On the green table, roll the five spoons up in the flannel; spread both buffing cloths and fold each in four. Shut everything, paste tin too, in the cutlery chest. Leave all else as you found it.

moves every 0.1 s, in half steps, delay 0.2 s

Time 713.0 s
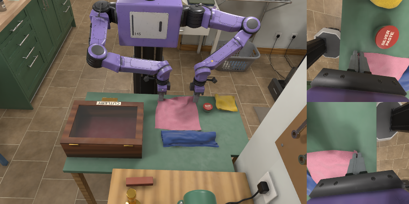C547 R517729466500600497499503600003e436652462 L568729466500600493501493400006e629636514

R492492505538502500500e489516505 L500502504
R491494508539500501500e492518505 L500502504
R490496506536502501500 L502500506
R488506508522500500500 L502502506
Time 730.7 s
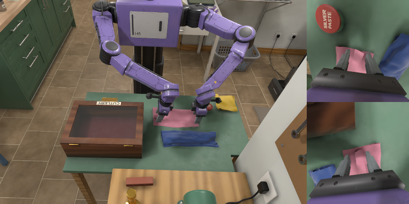C547 R513728433479598502500498600056e452647463 L565728432501600504501504400055e615634485

R500500507471500499500 L498500508469500500500
R498500508478500500500 L500500507477500501500
R500500507486500500500 L499498506
L499500503
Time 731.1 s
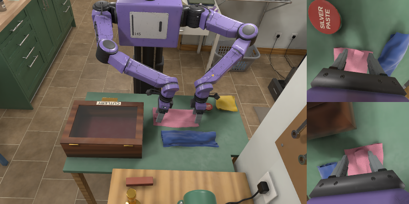C547 R513728433479597486500514599060e449645462 L565728433501599486501486401059e619634491

hold
R500500500500500500500
hold
hold
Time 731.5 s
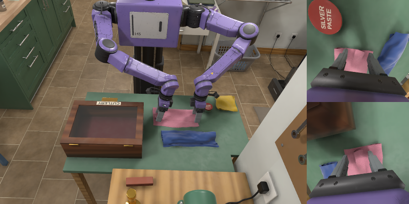C547 R513728434479596483500517598060e449644462 L565728433501599483501483401059e620634492

R503500501499500498500 L499502498498502501500
R508502497497498495500 L500502496496502500500
R510504494496498490500 L500504493494502502500
R513506491495496489500 L501504490493500500500
R510504489496498490500 L499504487
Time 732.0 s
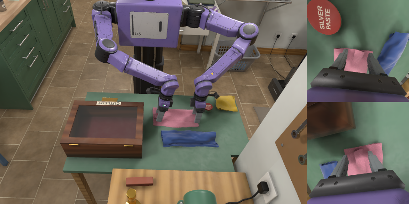C547 R514728433481597482500518598060e449644462 L565729433500598482500482402059e620634492

R506504487496498493496 L499504484496500500496
R501502483 L498502482
R500502481499500498496e497512502 L500502481498500501497
R500500481e501510502 L500500481
